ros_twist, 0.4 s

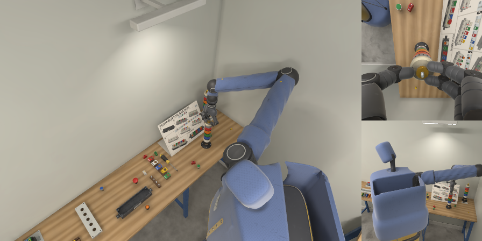R 242 -801 1092, 1 0 -100, 77 -64 1, 21, tips 0 -25 158, 15 19 160, -15 17 160. Base. Camera 220 346 2386, 14 -65 -75, -98 -19 -1

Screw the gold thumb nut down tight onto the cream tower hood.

twist: {linear: {x: 0.001, y: 0.001, z: 0.000}, angular: {x: -0.01, y: 0.02, z: 1.83}}
gripper: {position: 0.030}
thumb: {thumb_x: 0.000, thumb_y: -0.002, thumb_z: 0.002}
index: {index_x: 0.000, index_y: 0.007, index_z: 0.000}
middle: {middle_x: 0.000, middle_y: 0.012, middle_z: 0.000}
cmd_vel: {linear: {x: 0.000, y: 0.000}, angular: {z: 0.000}}
